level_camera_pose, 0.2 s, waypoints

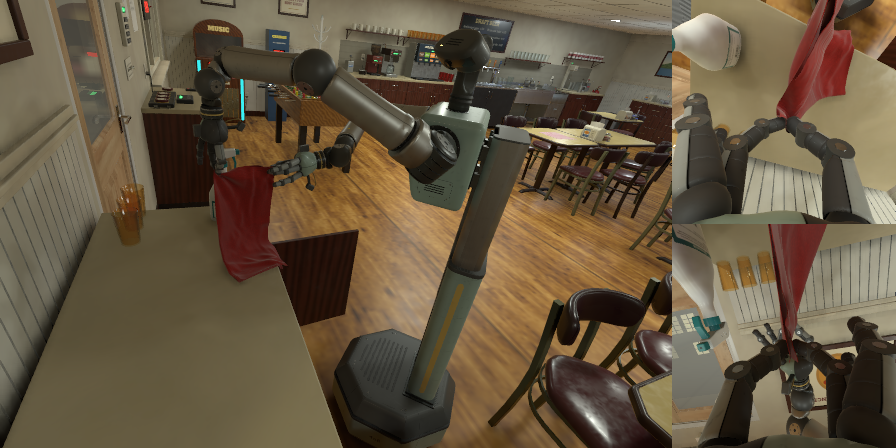R -162 407 1019, -92 18 -35, 34 -10 -94, 0, tips 0 -2 144, 23 77 145, 0 14 146, -23 77 145. L -312 393 953, 1 100 1, 61 0 -79, 0, tips 0 11 143, 23 -89 140, 0 -5 144, -23 -77 145. Camera 1562, 5 49 87, 99 -11 0
R460602505408518465534490406000t500500500i500500500m500500500r500500500 L422598488501600501561500421000t500500500i500500500m500500500r500500500

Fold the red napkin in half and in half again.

R459602505408518465533490406000t500524484i500501500m500462476 L422599488502600500561499421000t500477487m500533476
